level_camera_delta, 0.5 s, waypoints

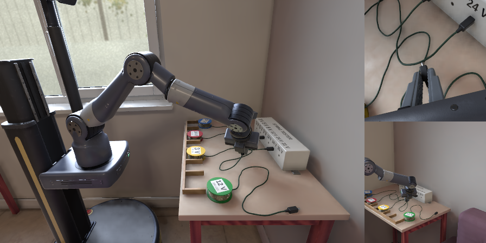R 218 389 620, 26 83 50, 89 0 -46, 12. Base. Camera 444, -2 38 93, 100 5 0

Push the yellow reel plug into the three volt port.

R522474571500541499488 B500500500
